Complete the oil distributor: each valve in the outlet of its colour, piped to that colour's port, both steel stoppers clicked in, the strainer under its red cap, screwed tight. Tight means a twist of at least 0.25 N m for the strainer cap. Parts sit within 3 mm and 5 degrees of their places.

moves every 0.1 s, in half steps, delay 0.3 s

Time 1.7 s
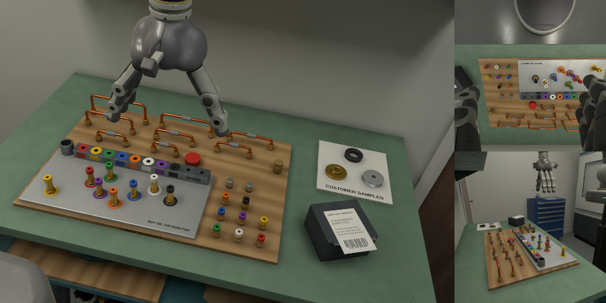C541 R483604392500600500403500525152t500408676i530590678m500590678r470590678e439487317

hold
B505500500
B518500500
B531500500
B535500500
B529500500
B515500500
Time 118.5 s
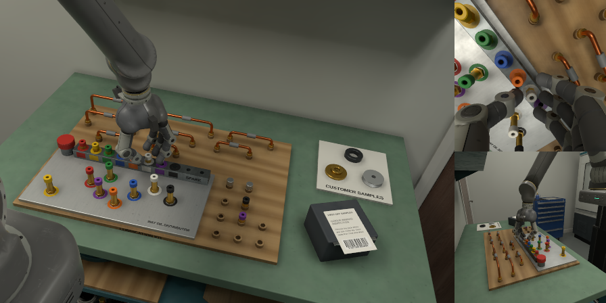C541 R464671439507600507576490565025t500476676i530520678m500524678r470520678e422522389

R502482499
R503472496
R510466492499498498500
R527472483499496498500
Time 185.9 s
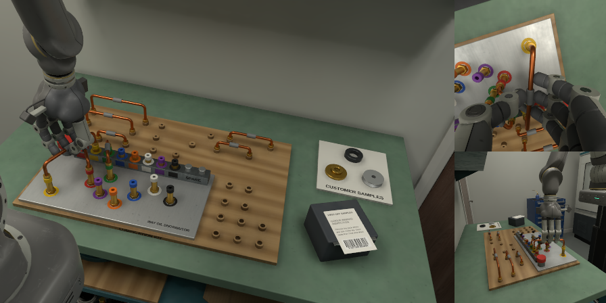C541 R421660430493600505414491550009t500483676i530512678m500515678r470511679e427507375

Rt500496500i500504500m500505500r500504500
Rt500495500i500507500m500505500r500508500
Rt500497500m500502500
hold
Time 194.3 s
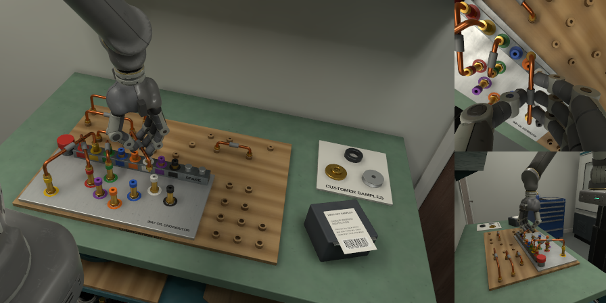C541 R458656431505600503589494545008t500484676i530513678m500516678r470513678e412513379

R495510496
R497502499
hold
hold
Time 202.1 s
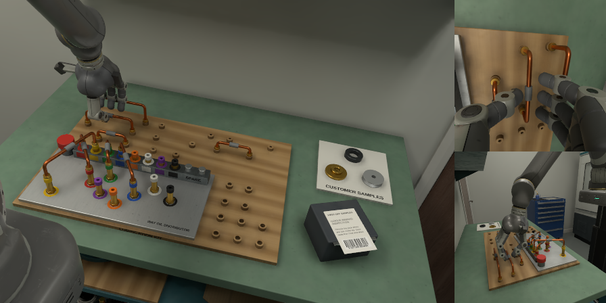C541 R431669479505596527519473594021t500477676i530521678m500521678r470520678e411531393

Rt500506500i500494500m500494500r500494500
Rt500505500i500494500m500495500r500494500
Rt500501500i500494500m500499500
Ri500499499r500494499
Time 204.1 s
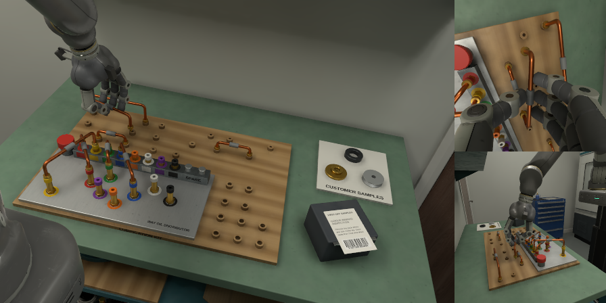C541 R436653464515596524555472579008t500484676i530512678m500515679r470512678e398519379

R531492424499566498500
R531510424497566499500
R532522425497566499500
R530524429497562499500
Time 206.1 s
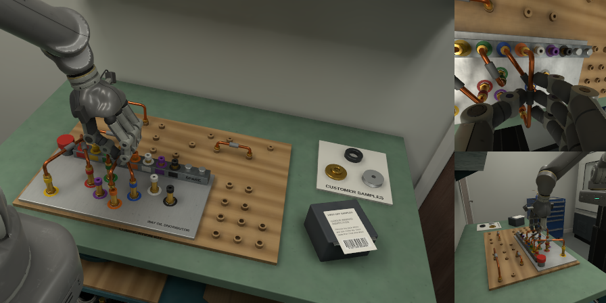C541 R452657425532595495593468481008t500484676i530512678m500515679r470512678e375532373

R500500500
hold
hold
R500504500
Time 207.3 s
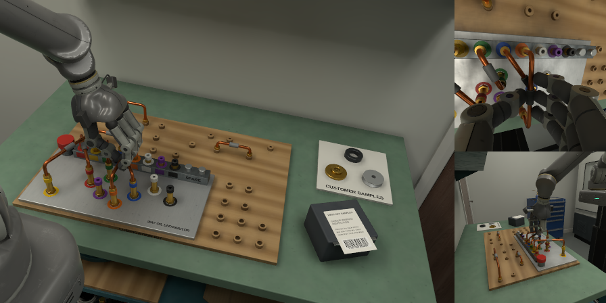C541 R451660425531595495593468481009t500483676i530513679m500516679r470513678e375533373

Rt500493500i500508500m500506500r500507500
R502500499t500496500m500504500
Rm500502499
Ri500502499
R500498500
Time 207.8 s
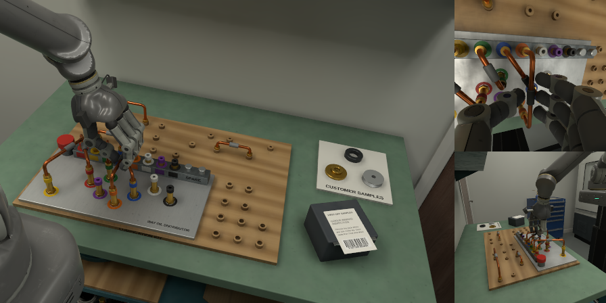C541 R451660425531595495593468481020t500478676i530519679m500521679r470519679e375533373

R500492500
R500482500
R498472501
R498466505499494503500i500499500m500499500
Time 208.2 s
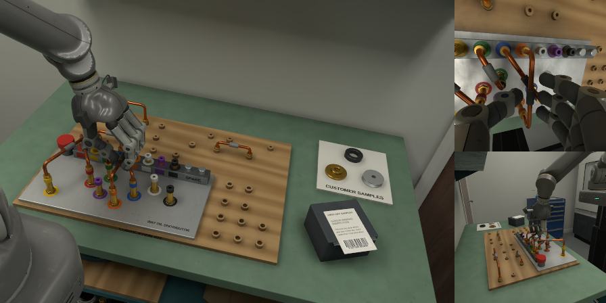C541 R452659425531595495593468481022t500477676i530522678m500522678r470521679e375532373

R494470519499478507500
R489478534501460511500
R484488545500448513500
R480496552497440515500e568460515
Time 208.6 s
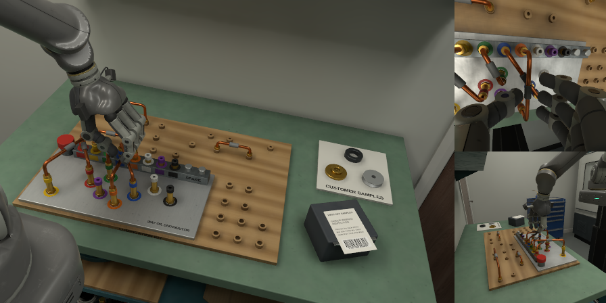C541 R451653426530595496594470485021t500477676i530522678m500521678r470522679e378527371

R480504554495438516500e572470524
R480508554495438516500e575480529
R481514553493438517500e573494538
R481520556491438516500
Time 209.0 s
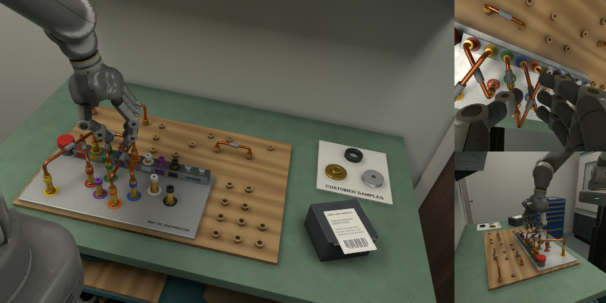C541 R447651436520598505595480526021t500477676i530521678m500521678r470522679e392518374

R481530556490438515500
R479534557489438513500
R478536555486438512500
R480538554487440509500
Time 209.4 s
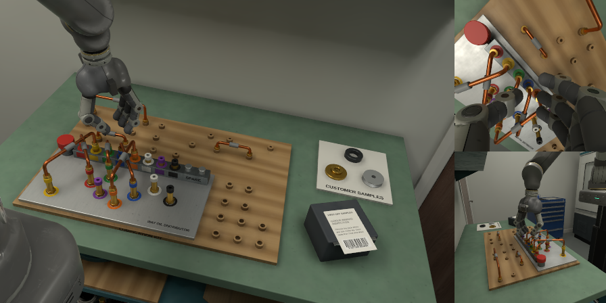C541 R443654447507600505577491563021t500477676i530521678m500521678r470522679e403518380

R483538548488448507500
R486534537491460505500
R493526520495478503500
R497518506498492501500
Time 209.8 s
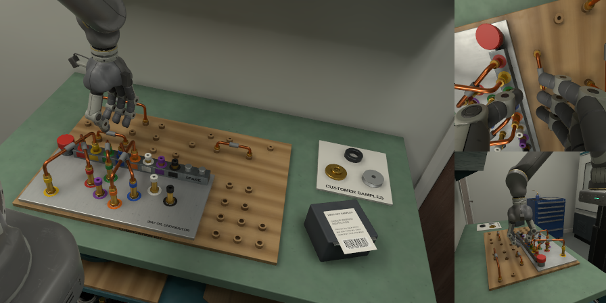C541 R437663461498600494534506594021t500477676i530521678m500521678r470522679e414532395

R498510501
hold
hold
hold
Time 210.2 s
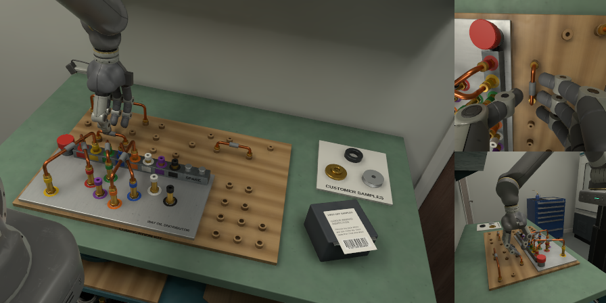C541 R436669465498599489519511598021t500477676i530521678m500521678r470522679e415538398

R502506499500498500500
R502516499
R500522500
R500524500
R500520500
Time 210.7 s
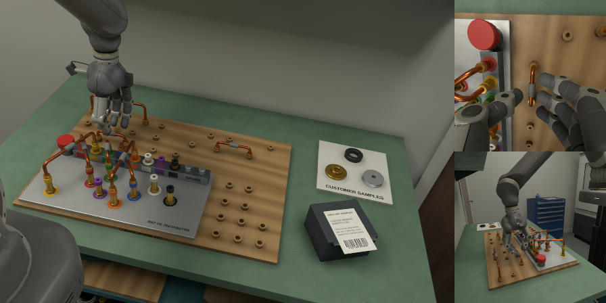C541 R436670465498599490519510598021t500477676i530521678m500521678r470522679e415539399

R500514500t500506499i500497500m500496500r500495499
R500508500i500496500m500495500r500494499
hold
Rt500505500i500496500m500495500r500495500
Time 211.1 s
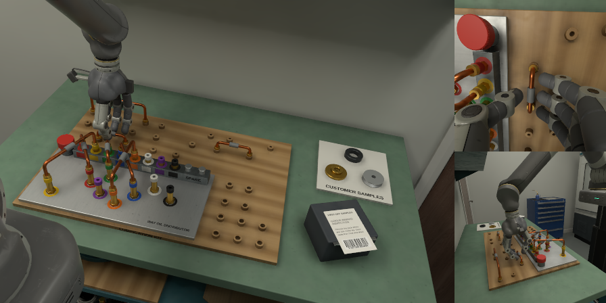C541 R436675465498599490519511598021t500477676i530521678m500521678r470522679e416542400

Rt500505500i500496500m500495500r500496500
Rt500499500i500496500m500499500r500496500
Ri500496500m500500499r500495500
Ri500496500r500501500
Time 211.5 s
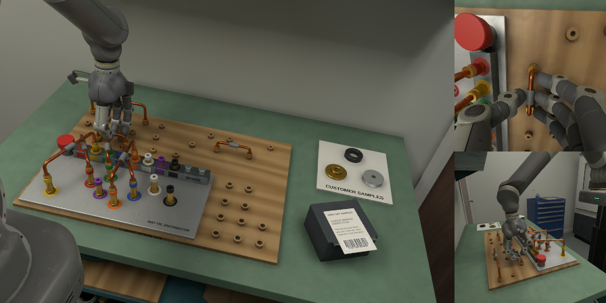C541 R436675465498599490519510598010t500482676i530516678m500516678r470515678e416542400

Ri500496500r500501500
Rt500502499i500501500r500499499
Rt500506498i500499499m500498500r500496499
Rt500510497i500497499m500496499r500494499
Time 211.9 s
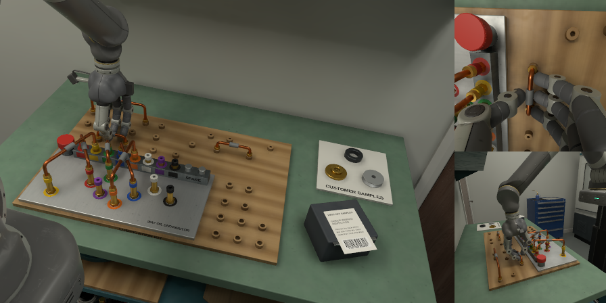C541 R436675465498599490519510598012t500481676i530513678m500516678r470512678e416542400

Rt500510496i500495498m500495498r500494498
R500490500
R500480500t500508497r500494498
R501468497500502500500e492482489
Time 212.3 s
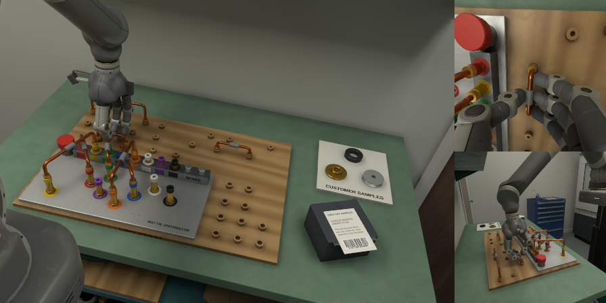C541 R436675465498599490519510598009t500482675i530513678m500515678r470512678e416542400

R503460494500504500500
R511456487500512500500
R525454475500522500500
R537446464500532500500
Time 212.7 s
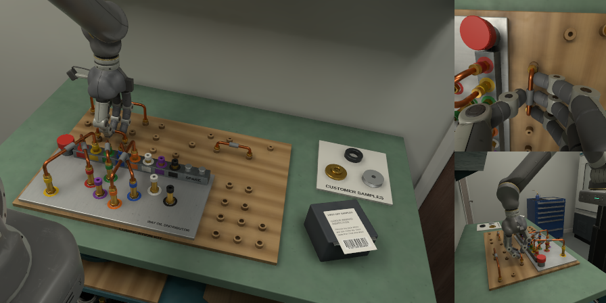C541 R436670464498599490520510597008t500483675i530512678m500515677r470512678e415538398

R543438454498540501500
R544438451498540501500
R541446455498538501500
R536460462498534501500
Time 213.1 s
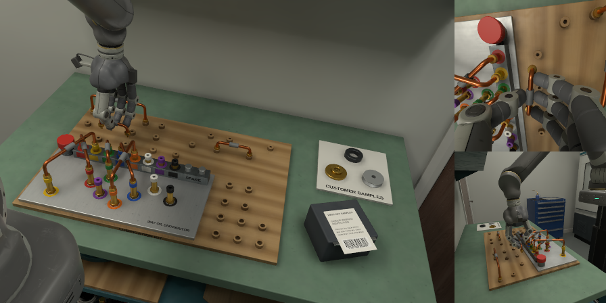C541 R441661459497600491535510593008t500483675i530512678m500515677r470512678e416530393

R534476466497530499500
R537490459499534498500
R543500454500540500500
R546506450498544501500e505490493
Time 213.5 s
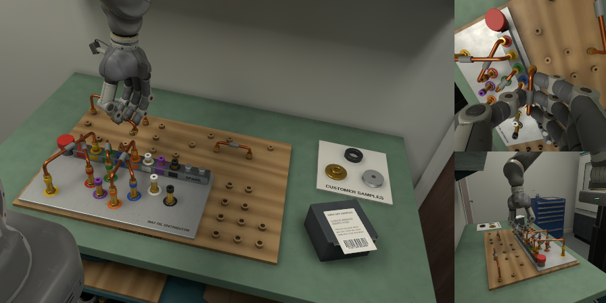C541 R450649449493599493560510579008t500483675i530512678m500515677r470512678e418519386

R545508453498542501500
R537516459499534498500
R530524468499528498500
R524532473500524500500
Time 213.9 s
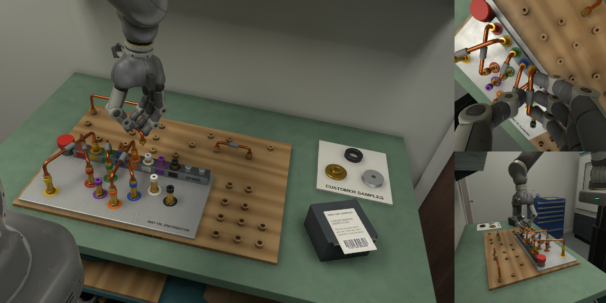C541 R459648440491599495581510558008t500483675i530512678m500515677r470512678e420516383

R522536477500520500500
R512530484
R504520495500504500500
R500510500
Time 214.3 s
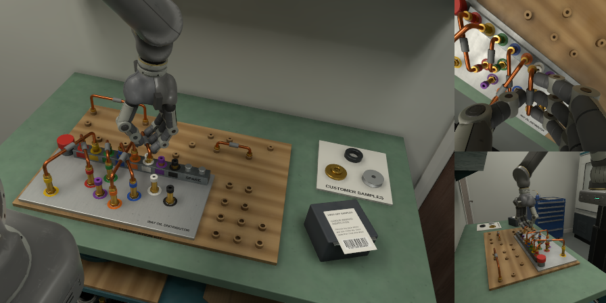C541 R466653432490599496592510537008t500483675i530512678m500515677r470512678e422516384

hold
hold
R502506499502498495500
R503512501502496492500
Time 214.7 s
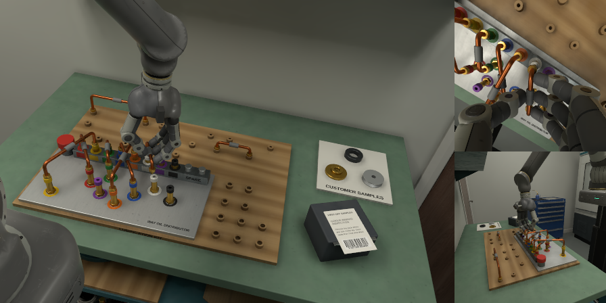C541 R467659430490599497594511532008t500483675i530512678m500515677r470512678e424519386

R500512500
R500510500
R502508499
R500508500
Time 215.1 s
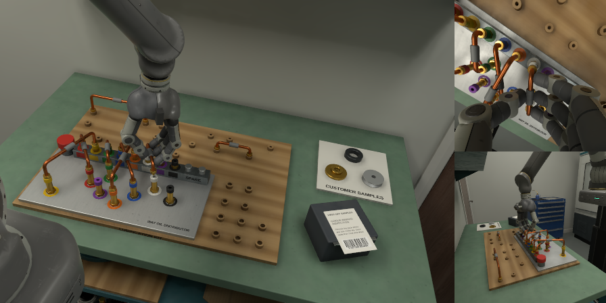C541 R468660430493600497594507533008t500483675i530512678m500515677r470512678e422519387

hold
hold
hold
hold
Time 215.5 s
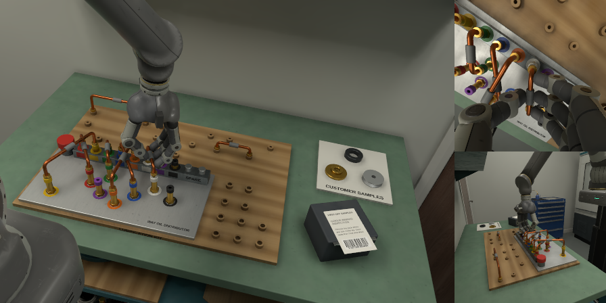C541 R468662430493600497594507534008t500483675i530512678m500515677r470512678e422520388

R500500500
R500502500
R500506500
R500506500t500507498i500495498m500496499r500494497
R500504500t500506498i500496498m500497499r500495498
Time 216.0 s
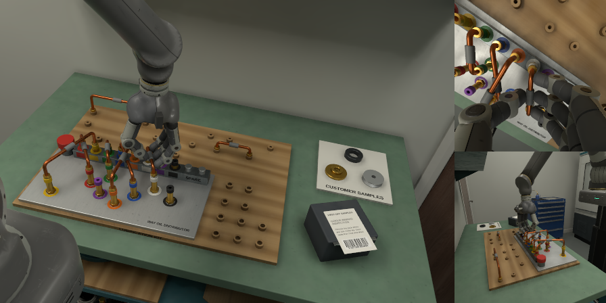C541 R468662430494600498594507534008t500483675i530512678m500515677r470512678e422520388

Rt500502500i500499500m500499500r500498500
Rt500499500i500501500m500501500r500501500
R500500500t500498500i500502500m500502500r500503500
Rt500497500i500504500m500504500r500504500
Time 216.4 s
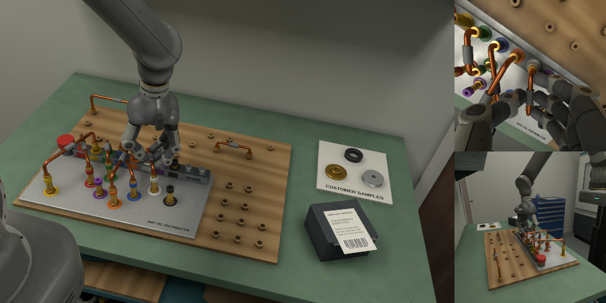C541 R468663430494600497594507534009t500482676i530512678m500514677r470511678e423521388

Rt500496500i500505500m500505500r500505500
Rt500496500i500506500r500507500
Rt500498500
Rt500499500i500503500
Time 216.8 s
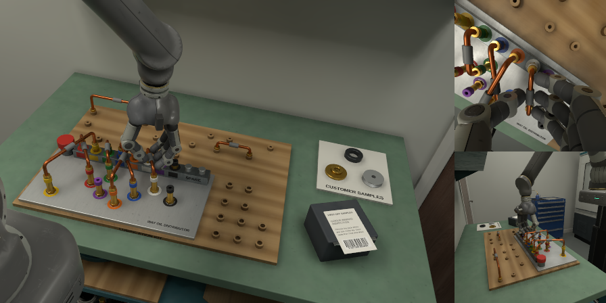C541 R468663430494600498594507534014t500480676i530515678m500517678r470514678e423521388

hold
R500498500
R500492500
R500484500
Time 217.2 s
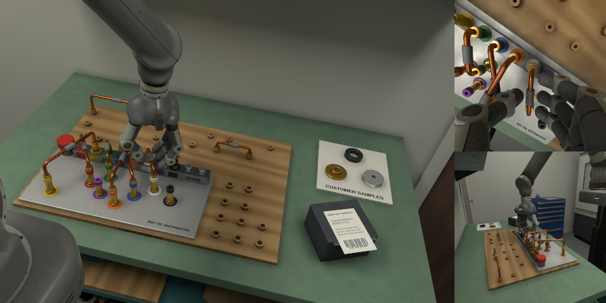C541 R468663430494600498594507534020t500477676i530520678m500521678r470520678e423521388

R500472500
R499464503502498499500t500499500i500501500m500501500r500501500
R493464513501492497500
R483470527502486495500
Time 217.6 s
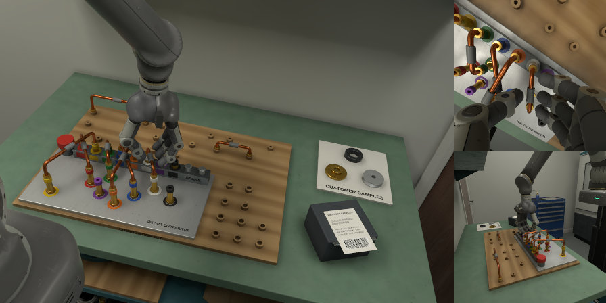C541 R468660430494600498594507534020t500477676i530521678m500521678r470521678e422519386

R473474547502478492500
R466476562505470488500e462506498
R461488574507464487500e459516504
R454502582508462486500
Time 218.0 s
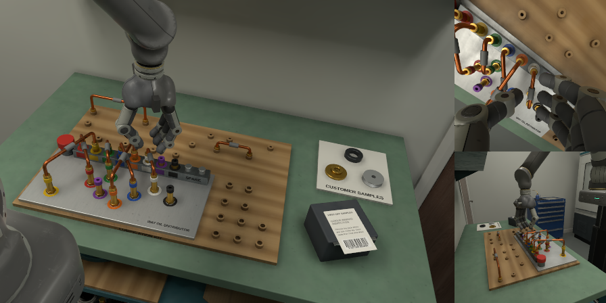C541 R464653437498600499590503544022t500477676i530522678m500521678r470521678e418516383

R453510585511460487500
R453512585514460488500
R454512582515460490500
R454512582515458490500
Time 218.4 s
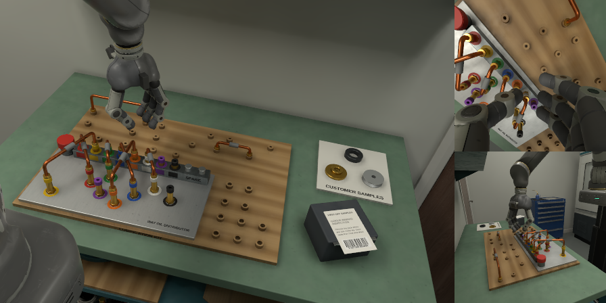C541 R456652452506600504576493565022t500477676i530522678m500521678r470522678e412519384

R455512584516458491500
R456512583517460493500
R462510576515462494500
R466510567515466494500
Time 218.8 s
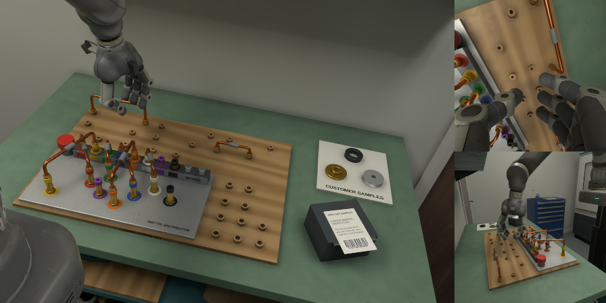C541 R444655473511598519547478585022t500476676i530522678m500521678r470522678e408526389

R472512554512474498500
R480514538509480500500
R490516524507488501500
R495514512504494500500
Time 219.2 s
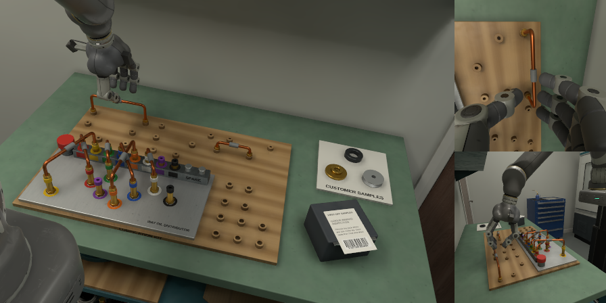C541 R437657487509595529525469592022t500476676i530522678m500521678r470522678e409530392

R499508503
hold
hold
R500500500
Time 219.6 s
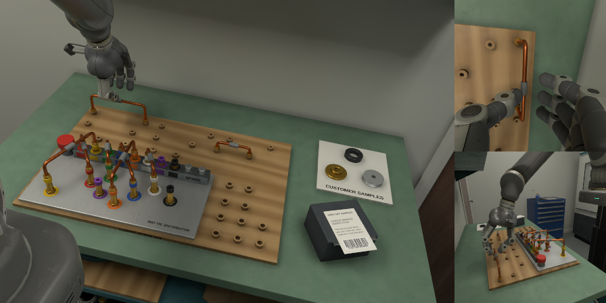C541 R435660492507594533517466592022t500476676i530522678m500521678r470522678e411533394

hold
R499508498
R501516497501502502500
R501524497
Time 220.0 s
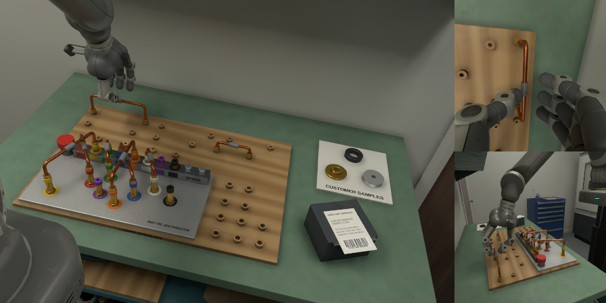C541 R435660492507594534518466592022t500476676i530522678m500521678r470522678e412533394

R500526500
R500522500
R500516500
hold
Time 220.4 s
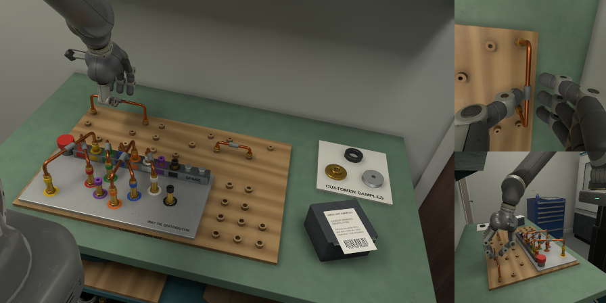C541 R435664492506594534519466592022t500476676i530522678m500521678r470522678e412534395

hold
hold
Rt500506500i500495500m500496500r500495500
hold
